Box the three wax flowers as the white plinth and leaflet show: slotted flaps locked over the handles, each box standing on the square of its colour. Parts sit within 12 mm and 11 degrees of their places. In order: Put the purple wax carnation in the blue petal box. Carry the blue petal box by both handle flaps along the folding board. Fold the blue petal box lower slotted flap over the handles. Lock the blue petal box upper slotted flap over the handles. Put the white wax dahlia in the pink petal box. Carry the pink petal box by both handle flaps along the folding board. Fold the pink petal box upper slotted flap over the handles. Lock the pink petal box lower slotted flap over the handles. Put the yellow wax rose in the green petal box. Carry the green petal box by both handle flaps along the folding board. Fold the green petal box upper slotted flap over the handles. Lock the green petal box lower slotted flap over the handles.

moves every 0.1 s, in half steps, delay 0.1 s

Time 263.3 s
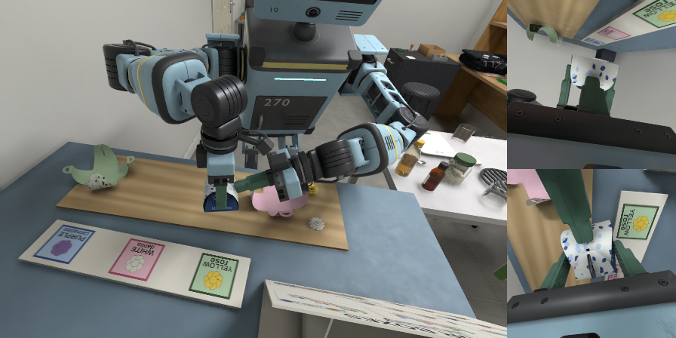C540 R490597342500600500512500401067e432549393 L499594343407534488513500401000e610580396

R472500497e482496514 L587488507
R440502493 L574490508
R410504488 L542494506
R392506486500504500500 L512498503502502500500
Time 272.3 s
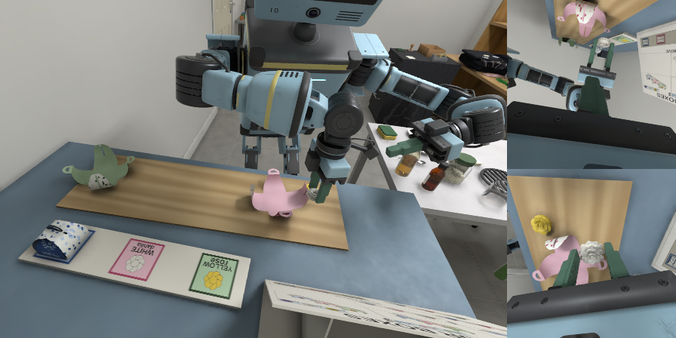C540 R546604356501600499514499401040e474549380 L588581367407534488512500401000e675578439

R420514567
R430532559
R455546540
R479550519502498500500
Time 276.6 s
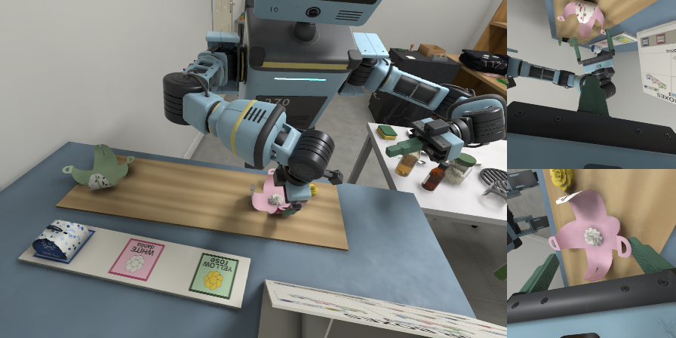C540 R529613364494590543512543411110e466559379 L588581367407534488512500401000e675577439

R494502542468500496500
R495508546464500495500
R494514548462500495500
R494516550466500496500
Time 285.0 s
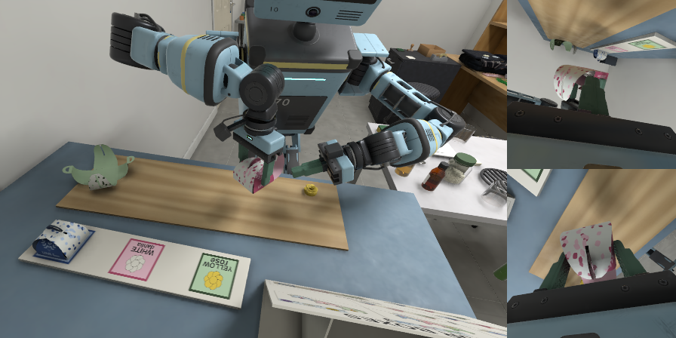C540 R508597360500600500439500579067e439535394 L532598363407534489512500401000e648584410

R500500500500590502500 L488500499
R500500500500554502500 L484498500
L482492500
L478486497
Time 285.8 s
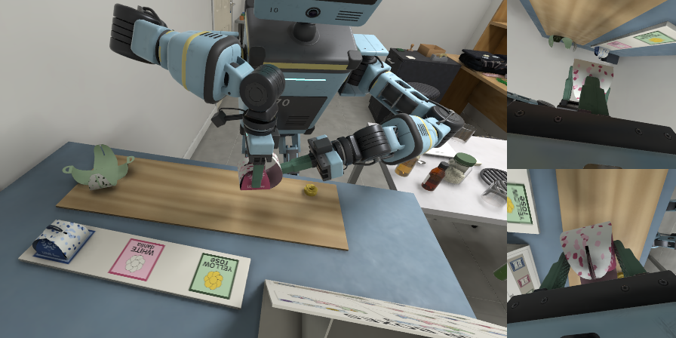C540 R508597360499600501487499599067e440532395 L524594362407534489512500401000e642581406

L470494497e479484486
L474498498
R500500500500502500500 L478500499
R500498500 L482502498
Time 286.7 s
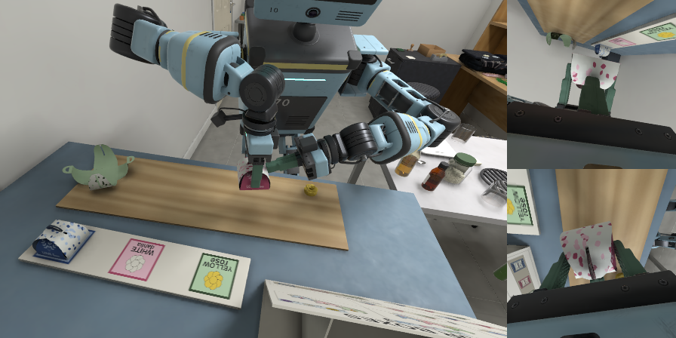C540 R508597360499600501488499599067e440532395 L516593360407534488512500401000e635578402

R497500497 L570492509
R473502483 L584490509e567504535
R443504465 L572490508e558500533
R414506450500504498500 L540494504
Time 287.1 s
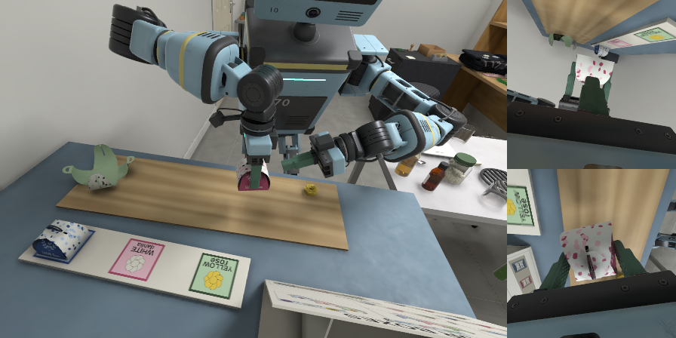C540 R506597358499600500488499599067e439533395 L528592362407534488513500401000e644579407

R398506440500508500500 L512500503500500500500
R392506436498514500500
R394506437498518500500
R392506436500520502500e481512510
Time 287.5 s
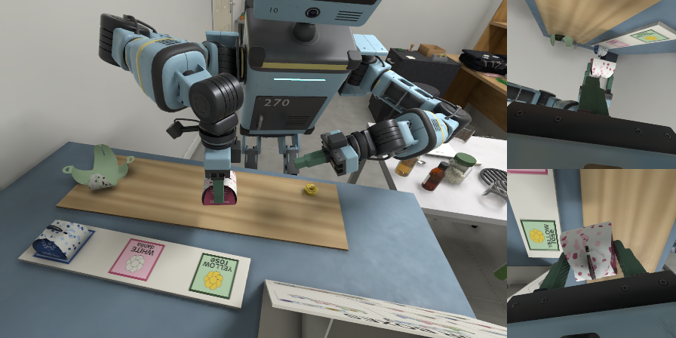C540 R485598346501600501494500600067e430538399 L533591363407534488513500401000e649579410

R392508436500522502500
R395508435498522501500
R394512437500520502500
R405528441500514500500
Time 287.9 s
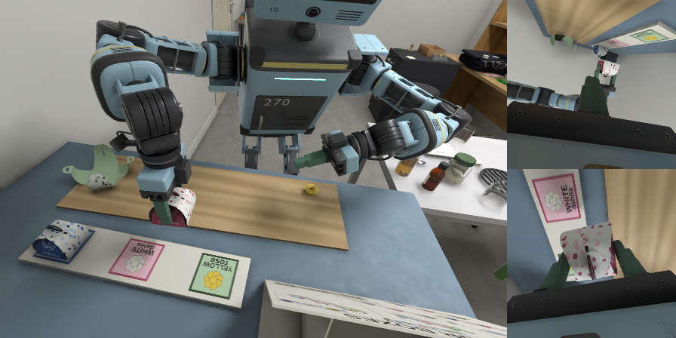C540 R463600331500600500509500600067e427542400 L533591363407534488513500401000e649579410

R423552452498510500500
R456566470
R483564487
R499540498500500502500
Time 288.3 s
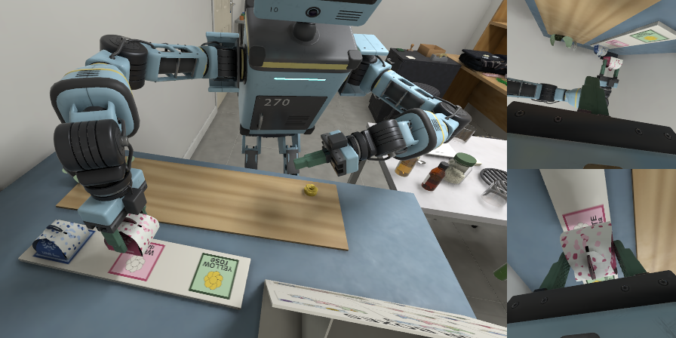C540 R446609321501600500517500598067e428548396 L533591363407534488513500401000e648579410

hold
hold
hold
R499516498
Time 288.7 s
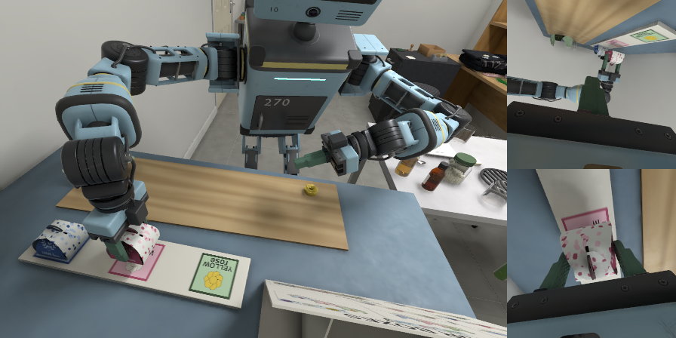C540 R446614321500600500517500598067e428551396 L533591363407534488513500401000e648579410

R497534497
R495544497
R497540497
R498532500
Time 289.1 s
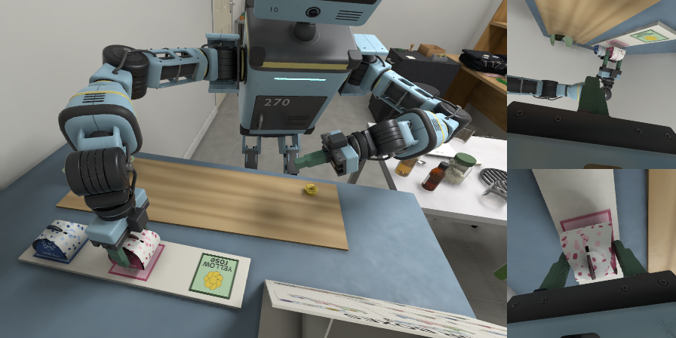C540 R445620320500600500517500598067e429553395 L533591363407534488513500401000e648579410

R500524500e502504499
R500514500
R500506500500500500519
hold
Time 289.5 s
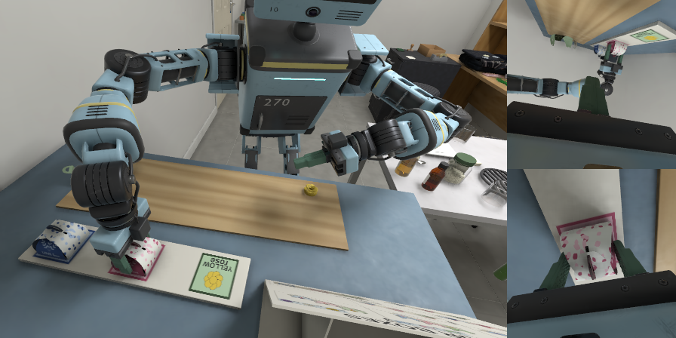C540 R445626320500600500517500598067e429555394 L533591363407534488513500401000e648579410

hold
hold
hold
hold
R500468500 L533492492500500498500
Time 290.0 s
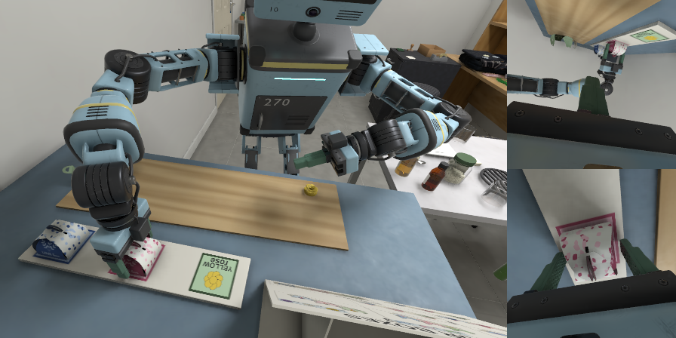C540 R445626320500600500518500598086e429555394 L533591363407534488513500401000e648579410

R502434500500500500476 L570484484499500496500
R513408505 L600478479500500490500
R529406515500498500500 L613478477502500484500e548470532
R558434531500490500500 L620476472501500478500e544458530
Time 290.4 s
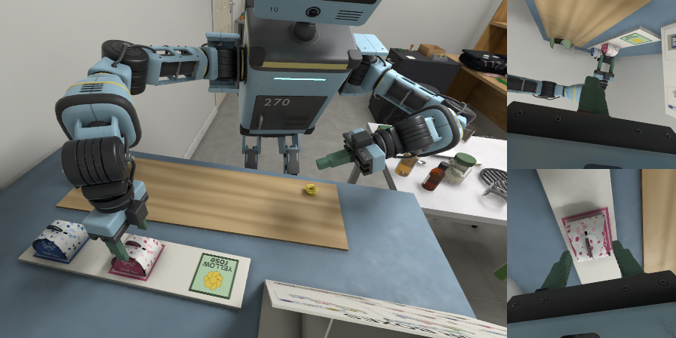C540 R447611321500600500517500599062e429550396 L549588360409539488513500401000e655579415

R585470546500480500500 L622476473502502476500e535458525
R600490554502470500500 L620476474501502478500e531464526
R604496555502460500500 L615476475502500482500e525468523
R605502557500448498500e511484497 L598482479501500486500e517478516
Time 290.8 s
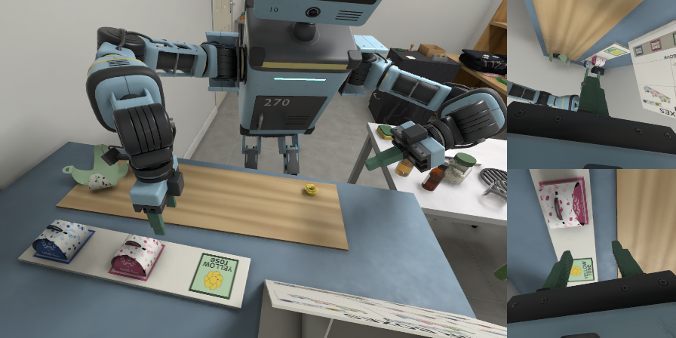C540 R465604331500600500500500600062e427544399 L575582355416553489512499401000e663570421

R605502557500440498500 L572486483e512484511
R604500555500434498500 L537490491e505492505
R603502557502430500500 L513498497
R604500555502428499500
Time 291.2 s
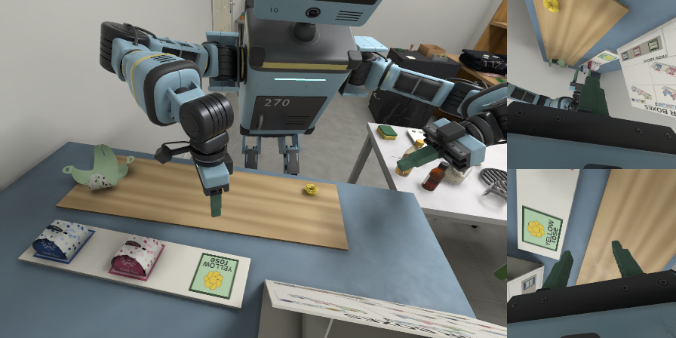C540 R487605344500600499456501590062e430541397 L588580352418557490512500401000e666567424

R603504557502426499500
R604500555500426498500
R604500555500426500500
R604500555500430500500e564488473
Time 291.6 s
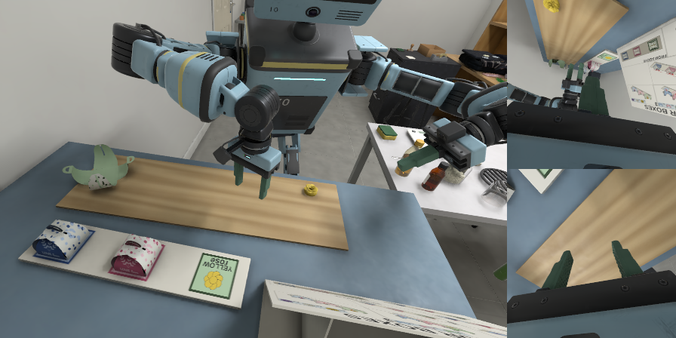C540 R509605356500600500415500553062e439540392 L588580352418557490512500401000e666567424

R604502555500434500500
R604500555500442498500
R604500555500450498500
R604506555500460500500
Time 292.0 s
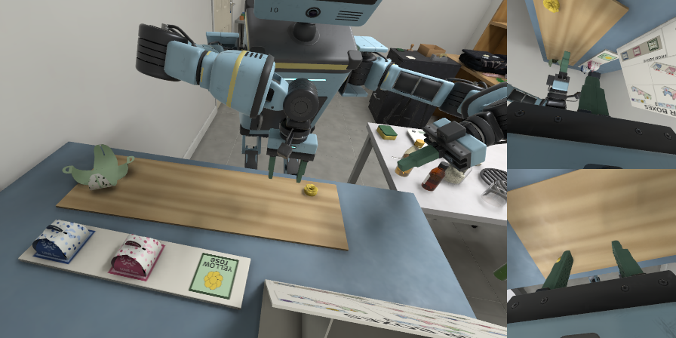C540 R532605369500600500400500509062e455538386 L588580352418557490512500401000e666567424

R598516553500468500500e593500484
R578544542500482498500
R554570530500492498500
R527576515
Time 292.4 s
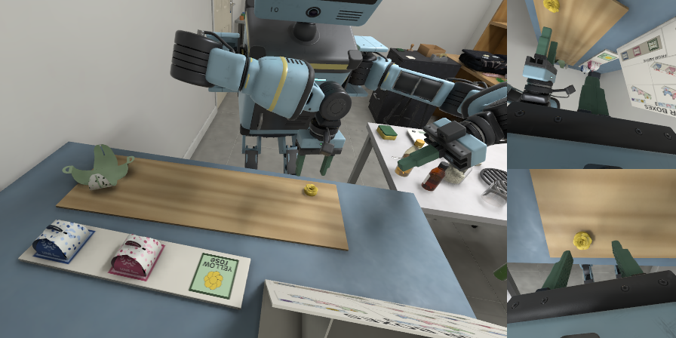C540 R550612379500600500401500489062e473539383 L588580352418557490512499401000e666567424

R509560504
R500534500
R498510500500500500500
hold
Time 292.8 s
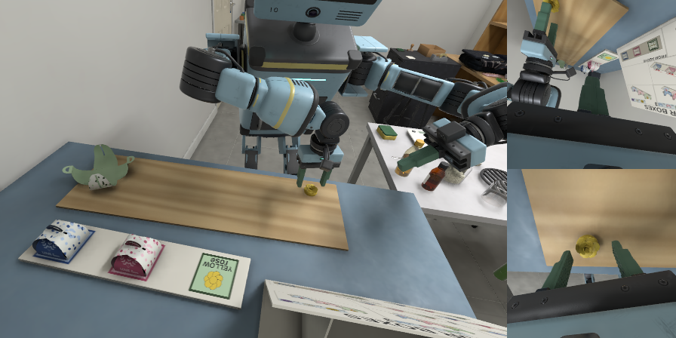C540 R552622381500600500401500488062e478546381 L588580352418557490512500401000e666567424

hold
R508506502
R513514505
R509522504
R503526503
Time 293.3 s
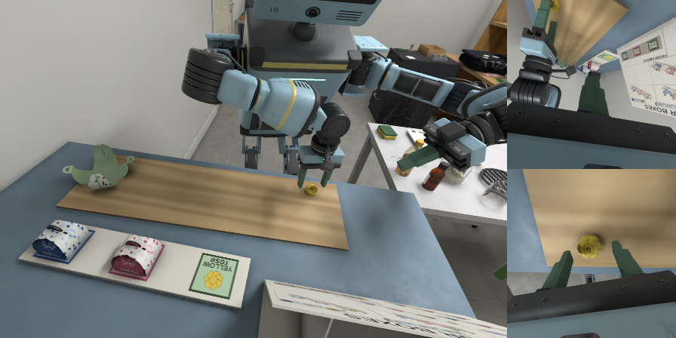C540 R554623381500600500401500488062e480547380 L588580352418557490512499401000e666567424

R500524500
R500520500
R500510500
hold
